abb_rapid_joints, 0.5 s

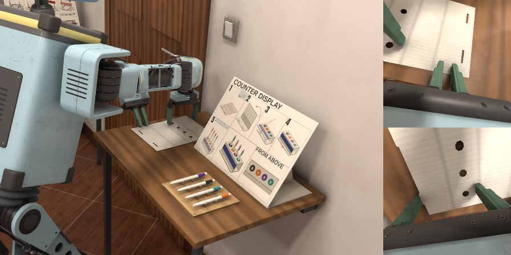R joints 102 12 -101 41 -84 75 -37, 641 -174 19, -4 2 -100, -91 42 4, 110. L joints 75 3 -56 55 84 -80 -78, 514 -72 18, -28 -61 -74, -91 42 0, 16. Torso joints 443. Base. Camera -889 -1028 849, 79 42 -44, 50 -86 8
T_ROB_R: MoveAbsJ [102.0,12.4,-101.4,40.8,-84.3,74.8,-36.8], vmax, fine, tool0;
T_ROB_R: g_MoveTo 110.0;
T_ROB_L: MoveAbsJ [75.4,2.5,-56.1,55.4,83.8,-79.5,-77.8], vmax, fine, tool0;
T_ROB_L: g_MoveTo 15.9;
Set_torso [442.6];
Set_base [0.0,0.0,0.0];

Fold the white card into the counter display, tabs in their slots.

T_ROB_R: MoveAbsJ [105.7,16.6,-101.1,52.1,-83.9,77.4,-30.4], vmax, fine, tool0;
T_ROB_L: MoveAbsJ [74.9,2.2,-56.7,54.5,82.7,-78.4,-77.9], vmax, fine, tool0;
Set_torso [441.7];
Set_base [-0.2,0.0,0.0];
